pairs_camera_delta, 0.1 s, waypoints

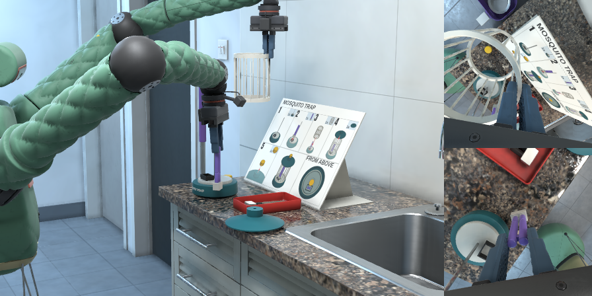R -13 -1 1985, 7 98 17, -31 18 -94, 25. L 147 -295 2208, 0 98 19, 92 7 -38, 5. Base. Camera 524, 0 -98 -18

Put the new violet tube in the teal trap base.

R: position x=-26 y=-64 z=+77 rotation rx=-0.5 ry=-37.2 rz=-6.9 grip=-24 | L: position x=+0 y=+0 z=+2 rotation rx=-0.2 ry=-0.1 rz=+0.2 grip=-5 | base forward=+0 left=+0 turn_left=-0.1
